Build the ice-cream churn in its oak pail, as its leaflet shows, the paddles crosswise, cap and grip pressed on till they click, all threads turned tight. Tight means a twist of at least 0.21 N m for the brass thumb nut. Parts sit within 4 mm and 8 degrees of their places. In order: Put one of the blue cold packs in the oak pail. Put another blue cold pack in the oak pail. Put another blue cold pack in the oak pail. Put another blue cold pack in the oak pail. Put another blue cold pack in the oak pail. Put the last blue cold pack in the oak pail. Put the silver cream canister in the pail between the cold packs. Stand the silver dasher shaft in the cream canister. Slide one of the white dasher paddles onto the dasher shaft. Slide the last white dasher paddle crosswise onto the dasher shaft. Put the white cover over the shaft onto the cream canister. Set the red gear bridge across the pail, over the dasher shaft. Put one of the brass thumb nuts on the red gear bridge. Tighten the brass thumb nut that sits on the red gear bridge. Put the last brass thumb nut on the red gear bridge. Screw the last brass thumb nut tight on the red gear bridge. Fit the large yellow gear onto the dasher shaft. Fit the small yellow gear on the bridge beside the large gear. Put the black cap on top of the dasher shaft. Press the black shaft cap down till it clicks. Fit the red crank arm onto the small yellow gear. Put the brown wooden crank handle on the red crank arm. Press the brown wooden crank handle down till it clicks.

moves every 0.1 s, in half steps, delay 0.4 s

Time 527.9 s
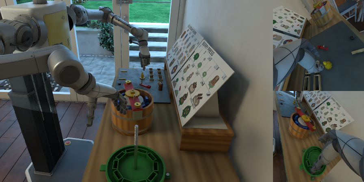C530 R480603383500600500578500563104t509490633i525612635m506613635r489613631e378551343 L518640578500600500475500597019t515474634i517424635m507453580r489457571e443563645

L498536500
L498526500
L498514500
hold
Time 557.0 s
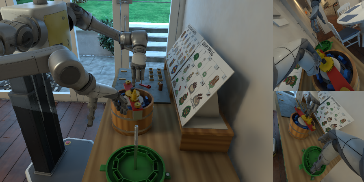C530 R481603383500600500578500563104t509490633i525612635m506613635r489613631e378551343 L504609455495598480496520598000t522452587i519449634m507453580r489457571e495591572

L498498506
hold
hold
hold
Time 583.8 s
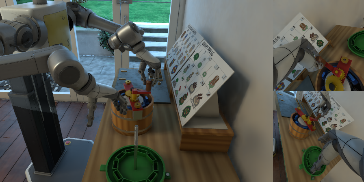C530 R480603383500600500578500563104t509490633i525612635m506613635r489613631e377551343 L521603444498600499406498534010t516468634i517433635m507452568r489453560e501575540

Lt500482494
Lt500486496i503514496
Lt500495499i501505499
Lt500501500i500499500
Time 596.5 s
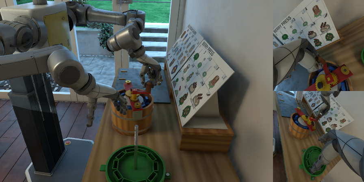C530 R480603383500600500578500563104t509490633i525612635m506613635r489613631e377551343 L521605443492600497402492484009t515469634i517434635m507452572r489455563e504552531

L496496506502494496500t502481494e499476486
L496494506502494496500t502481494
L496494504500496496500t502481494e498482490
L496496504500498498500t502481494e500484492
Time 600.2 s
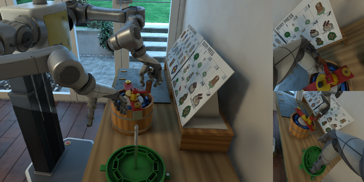C530 R480603383500600500578500563104t509490633i525612635m506613635r489613631e377551343 L522605444491600498403491477025t514478634i516421635m507453578r489456568e503547530

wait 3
L498478504
L498456504
L498446504
L496450508500502500500t499502500i500498500e498456500
L491464524500510500500t499506500i500494500e503458522
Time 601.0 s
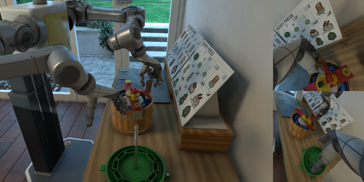C530 R480603383500600500578500563104t509490633i525612635m506613635r489613631e377551343 L522605444491600498403491477025t514478634i516421635m507453580r489457571e503547530

L484476545500520498500t498509500i500491500
L477484573500534496500t498511500i500489500
L472490593500544496500t498511500i500489500
L468490605500550496500t498511500i500489500
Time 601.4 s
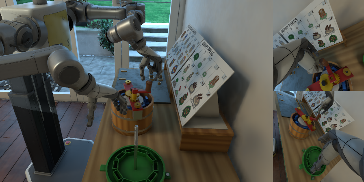C530 R480603383500600500578500563104t509490633i525612635m506613635r489613631e377551343 L521597445491600498403490478025t514478634i516421635m507453580r489457571e503541530

L466490609500550496500t498511500i500489500
L466490609500552496500t498511500i500489500e484496641
L466488607498552496500t498511500i500489500e472496649
L468488603498550498500t498510499i500490499e460496645
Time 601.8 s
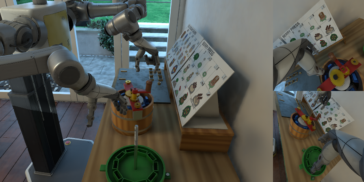C530 R480603383500600500578500563104t509490633i525612635m506613635r489613631e378551343 L518592458494600500400494500043t512489634i516409635m507453580r489457571e506537548

L470490597498546498500
L477492579498536498500
L482496555500526498500
L491498530500514500500
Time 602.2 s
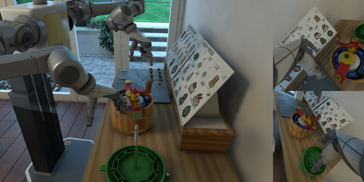C530 R480603383500600500578500563104t509490633i525612635m506613635r489613631e377551343 L511590480498600501407498536064t510504634i516394635m507453580r489457571e503537578

hold
hold
hold
hold
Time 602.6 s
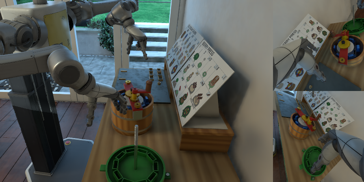C530 R480602383500600500578500563104t509490633i525612635m506613635r489613631e377551343 L506588496501600500420501560073t509510633i516389635m507453580r489457571e494536601

Lt502488503i502493498m500500506r500500501
Lt507457505i505476489m498489534r500501517
L498498502t514420493i509465480m497442555r496473551
Lt518406472i511462472m498395532r493417551
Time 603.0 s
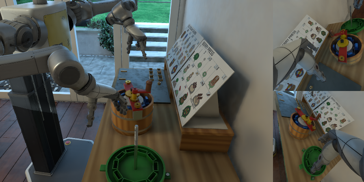C530 R480603382500600500578500563104t509490633i525612635m506613635r489613631e377551343 L506588497500600500421500561073t509510633i516389635m507453580r489457571e493536603

Lt515426465i508478481m500394495r492394520
Lr496416487
Lt502490492i501500500m501487491
Lt500502501i496513512m500507506r500489491
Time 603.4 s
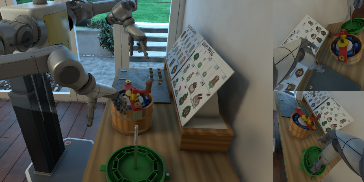C530 R480603383500600500578500563104t509490633i525612635m506613635r489613631e377551343 L506588497500600500421500561050t515471638i521368625m505441616r489457593e493536603

Lt498514501i490544529m499551522r500519512
Lt496530491i491577529m500595500r504577515
Lt494546481i495586515m502597465r507605479
Li499561501m503562449r507582450
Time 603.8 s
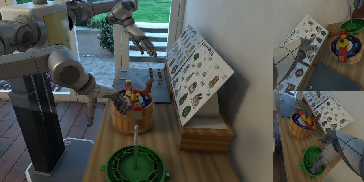C530 R480603383500600500578500563104t509490633i525612635m506613635r489613631e377551343 L506588497500600500421500561041t529399605i529346606m505338614r481350612e493536603

Lt498523485i500530496m502520464r504534448
Lt499508493i500508498
Li500504499m500501493r500500492
L498500498500502500500t500501498i500501500r500500497
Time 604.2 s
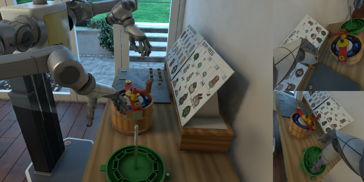C530 R480603383500600500578500563104t509490633i525612635m506613635r489613631e377551343 L506588497500600500421500561000t525429603i518415639m504433620r485423625e493536603

L497500476496512498500i500501500
L496502448494522496500
L495506420490534496500t500500499
L494508402488540494500e530526437
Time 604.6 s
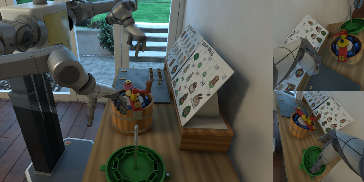C530 R480603383500600500578500563104t509490633i525612635m506613635r489613631e377551343 L506588497500600500421500561000t522452589i518447635m507453584r489457573e493536603

L494508394486544493500
L494506392484546495500
L494508392484546497500
L496508392484546497500
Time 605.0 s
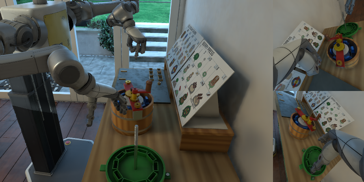C530 R480603383500600500578500563104t509490633i525612635m506613635r489613631e377551343 L506589489502600498428503569000t522452587i519448635m507453580r489457571e497540596

L496508398484544497500
L498510408484538499500e517512431
L497518434488528500500e510512446
L498524460492518500500e505516464
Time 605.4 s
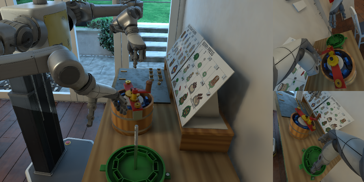C530 R480603383500600500578500563104t509490633i525612635m506613635r489613631e377551343 L505591466502599488454511588000t523452587i518448635m507453580r489457571e502545582

L499530482494510500500e503524480
L498532494
L498534500
L498530502
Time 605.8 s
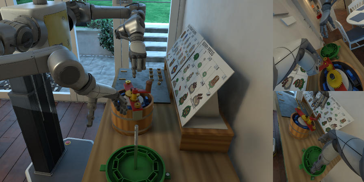C530 R480603382500600500578500563104t509490633i525612635m506613635r489613631e377551343 L505594444498598479483521596000t523452587i518448635m507453580r489457571e506547568

L498518502
hold
hold
hold
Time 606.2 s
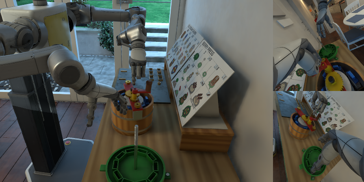C530 R480603383500600500578500563104t509490633i525612635m506613635r489613631e377552343 L505601441497597476487523597000t523452587i518448635m507453580r489457571e506553566

hold
L498502504
L498506506
L498506506
L498504504
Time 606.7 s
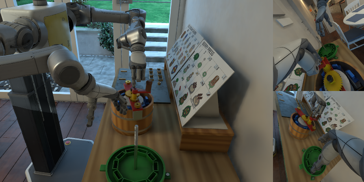C530 R480603383500600500578500563104t509490633i525612635m506613635r489613631e377552343 L505604440497597476487523596000t523452587i518448635m507453580r489457571e506555565

L498502502
L498502502
hold
hold
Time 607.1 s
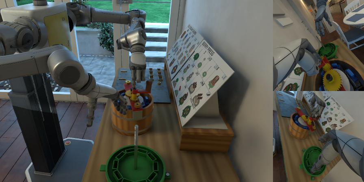C530 R480603383500600500578500563104t509490633i525612635m506613635r489613631e377552343 L505605441497597476487523596000t523452587i518448635m507453580r489457571e506556566

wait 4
L498500502
hold
hold
Li500501500
hold
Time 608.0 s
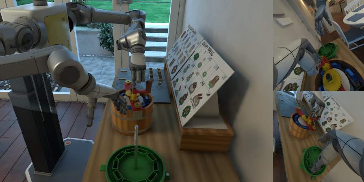C530 R480603383500600500578500563104t509490633i525612635m506613635r489613631e377552343 L505606441497597476487523596000t523452587i518448635m507453580r489457571e505557566

hold
hold
L498500504
hold
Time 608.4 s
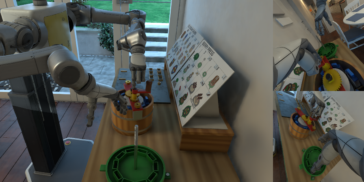C530 R480603383500600500578500563104t509490633i525612635m506613635r489613631e377552343 L505606441497597476487523596000t523452587i518448635m507453580r489457571e505557566

hold
L498498502
hold
hold
Le496536498
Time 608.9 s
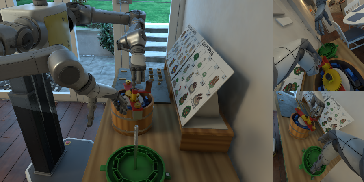C530 R480603383500600500578500563104t509490633i525612635m506613635r489613631e377552343 L505606441497597476487523596000t523452587i519450634m507453580r489457571e505557566

Le490574498
Le484596493
L498498502e480596487
Le475598481
Le471594475
Le479562481
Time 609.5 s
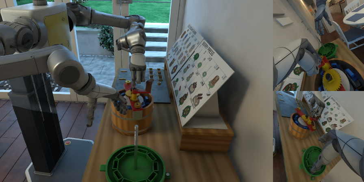C530 R480603383500600500578500563104t509490633i525612635m506613635r489613631e377552343 L505606441497597476487523596000t523452587i519450634m507453580r489457571e505564566

L498500504500500500500
hold
L498498502
hold
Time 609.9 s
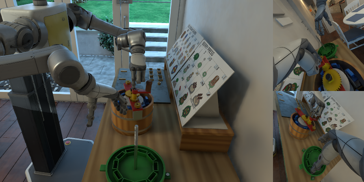C530 R480603383500600500578500563104t509490633i525612635m506613635r489613631e377552343 L504606441496597476487523596000t523452587i519450634m507453580r489457571e500584563

L498494502
L498484502
L498470502
L498448502
L500432508
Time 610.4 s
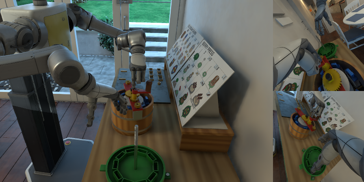C530 R480603383500600500578500563104t509490633i525612635m506613635r489613631e377552343 L505606441496597476487523596000t523452587i519450634m507453580r489457571e498587562

L499434526502494500500
L500446548506488500500
L501466578510480498500
L504484604512474498500
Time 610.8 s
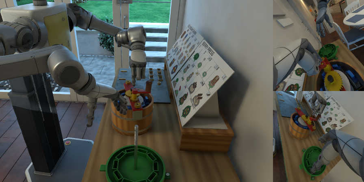C530 R480603383500600500578500563104t509490633i525612635m506613635r489613631e377552343 L505600441496597476487523596000t523452587i519450634m507453580r489457571e500583562

L503494618514472501500
L503494622514470503500
L503494620516470503500
L505496620516470503500
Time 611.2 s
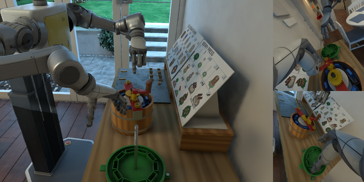C530 R480603383500600500578500563104t509490633i525612635m506613635r489613631e377552343 L505589450499598480479520596000t523452587i519450634m507453580r489457571e502576568

L505494618516470503500
L504494610514472505500
L503496588512478504500
L502498562510486502500
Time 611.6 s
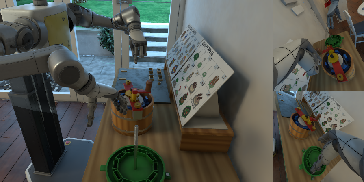C530 R480603383500600500578500563104t509490633i525612635m506613635r489613631e377552343 L506588475502599489459511591000t523452587i519450634m507453580r489457571e498572587

L501498532506492502500
L500500512
hold
hold
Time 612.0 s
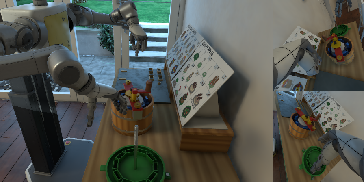C530 R480603383500600500578500563104t509490633i525612635m506613635r489613631e377552343 L507587497501600497442503582000t523452587i519450634m507453580r489457571e491567603

Li500498501
Lt499498507i498488503
Lt495509533i497468505
Lt490535546i498452502
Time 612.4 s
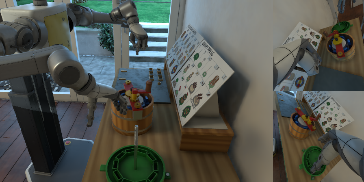C530 R480603383500600500578500563104t509490633i525612635m506613635r489613631e377552343 L508587501500600500439500580000t523452587i519450634m507453580r489457571e490565606

Lt487555537i499451497
hold
Lt495529501
hold
